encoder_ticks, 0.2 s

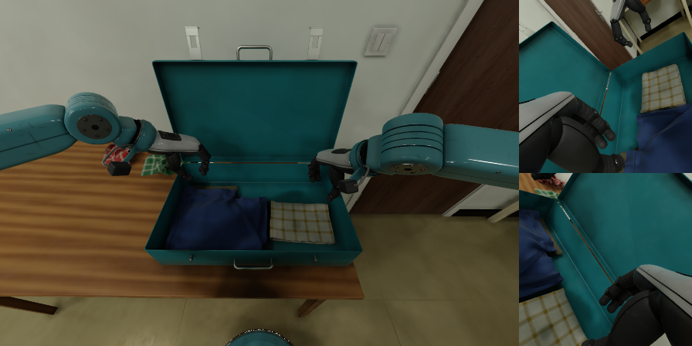R joints 96 55 -87 131 59 -72 60, 453 -157 230, -1 0 -100, 94 35 -1, 50, tips 15 14 125, 21 79 125, 4 79 125. L joints 99 59 -89 114 91 -49 -1, 488 163 243, 5 -7 -100, -56 83 -8, 20, tips 15 -29 124, 21 -64 125, 4 -64 125. Torso joints 285. Base. Head 0 46. Camera 157 -1 581, 70 0 -72, 0 -100 0
3145,2673,1056,3542,2718,1233,2735,50,15,14,125,21,79,125,4,79,125,3169,2721,1031,3349,3087,1492,2037,20,15,-29,124,21,-64,125,4,-64,125,285,0,0,2048,2048,2568

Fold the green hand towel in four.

3145,2673,1056,3542,2718,1233,2735,51,15,14,125,21,79,125,4,79,125,3169,2722,1031,3349,3087,1492,2036,21,15,-29,124,21,-65,125,4,-65,125,285,1,50,2046,2048,2567
